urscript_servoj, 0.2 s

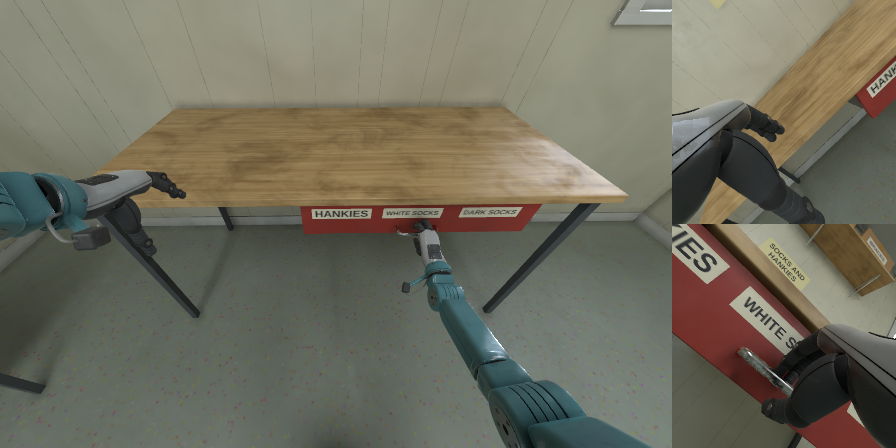R joints 37 8 -10 49 17 27 -5, 723 -254 671, 86 1 -50, 50 0 86, 29, tips 15 25 124, 21 69 125, 4 69 125. L joints 115 83 -94 136 52 -60 59, 518 302 932, 26 -3 -97, -96 8 -26, 96, tips 15 10 123, 21 -104 125, 4 -105 125. Torso joints 172. Base. Head 0 45. Camera 211 0 1226, 71 0 -71, 0 -100 0
servoj([0.6446, 0.1347, -0.1771, 0.8529, 0.2883, 0.4718, -0.0812]) # right
rq_move(177) # right
set_thumb([0.015, 0.025, 0.124]) # right
set_index([0.021, 0.069, 0.125]) # right
set_middle([0.004, 0.069, 0.125]) # right
servoj([1.9998, 1.4425, -1.6476, 2.3696, 0.9041, -1.0505, 1.0375]) # left
rq_move(0) # left
set_thumb([0.015, 0.010, 0.123]) # left
set_index([0.021, -0.104, 0.125]) # left
set_middle([0.004, -0.105, 0.125]) # left
set_torso([0.172])
set_base([0.000, 0.000, 0.0000])
set_head([-0.0015, 0.7843])

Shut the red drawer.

servoj([0.5899, 0.1382, -0.1572, 0.9560, 0.2925, 0.4238, -0.0994]) # right
rq_move(171) # right
set_thumb([0.015, 0.023, 0.124]) # right
set_index([0.021, 0.070, 0.125]) # right
set_middle([0.004, 0.071, 0.125]) # right
servoj([2.0007, 1.4432, -1.6469, 2.3709, 0.9048, -1.0515, 1.0375]) # left
set_thumb([0.015, 0.011, 0.123]) # left
set_index([0.021, -0.104, 0.126]) # left
